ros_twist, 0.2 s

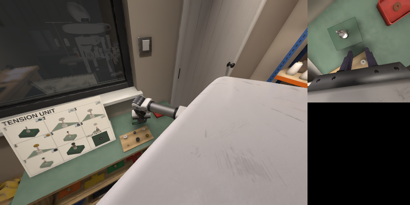R 599 -385 63, 22 -22 -95, -69 -73 1, 37. Base. Camera 225 -66 611, 50 -60 -62, -76 -64 0

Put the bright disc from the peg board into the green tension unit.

twist: {linear: {x: 0.020, y: 0.236, z: -0.019}, angular: {x: 0.02, y: 0.02, z: 0.32}}
gripper: {position: 0.040}
cmd_vel: {linear: {x: 0.000, y: 0.000}, angular: {z: 0.00}}
